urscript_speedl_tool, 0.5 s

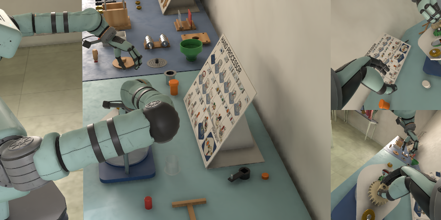R -168 920 1337, -25 97 -1, -5 -1 100, 13, tips 13 26 105, 19 51 105, 6 52 105. L -156 877 1628, 24 97 -10, -89 26 37, 38, tips 13 -14 104, 20 -64 105, 5 -65 105. Base. Camera 1082, -2 55 84, 100 4 0

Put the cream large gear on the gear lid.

speedl(in_tool([-0.004, 0.000, 0.017, 0.03, 0.00, -0.12]), a=5) # right
rq_move(255) # right
set_thumb([0.000, 0.000, 0.000]) # right
set_index([0.000, 0.000, 0.000]) # right
set_middle([0.000, 0.000, 0.000]) # right
speedl(in_tool([0.000, 0.000, 0.000, 0.00, 0.00, 0.00]), a=5) # left
rq_move(135) # left
set_thumb([0.000, 0.000, 0.000]) # left
set_index([0.000, 0.000, 0.000]) # left
set_middle([0.000, 0.000, 0.000]) # left
set_base([0.000, 0.000, 0.000])
